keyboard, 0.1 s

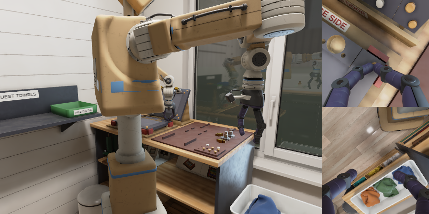R 281 219 649, 0 100 0, -17 0 99, 61, tips 0 -39 146, 0 38 147. L 58 384 1499, 3 92 39, 100 0 -7, 0, tips 0 4 145, 0 -10 148. Base. Camera 1310, 0 19 98, 100 0 0

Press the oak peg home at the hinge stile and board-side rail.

R> x1 L> r4 thumb 0 4 2 index 0 -5 3
